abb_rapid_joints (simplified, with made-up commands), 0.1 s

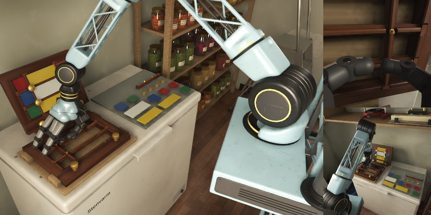R joints 19 52 28 102 -18 26 -58, 750 86 915, 8 24 -97, 28 93 25, 8, tips 0 -16 158, 30 107 170, 0 15 160, -30 104 171. Torso joints 621. Base. Camera 141 690 1649, 28 -76 -58, -93 -37 4
MoveAbsJ [18.9,52.1,27.9,102.1,-18.5,25.7,-58.2], v10, fine, tool0;
g_MoveTo 8.0;
Set_thumb [0.0,-16.5,157.8];
Set_index [30.3,107.0,170.5];
Set_middle [0.0,14.9,160.4];
Set_ring [-30.3,104.0,171.4];
Set_torso [621.3];
Set_base [0.0,0.0,0.0];

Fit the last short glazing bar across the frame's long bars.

MoveAbsJ [23.0,49.7,26.9,104.0,-16.8,25.8,-57.0], v400, fine, tool0;
g_MoveTo 11.2;
Set_thumb [0.0,-18.3,157.8];
Set_index [30.3,119.8,161.6];
Set_middle [0.0,16.6,160.4];
Set_ring [-30.3,120.9,159.9];
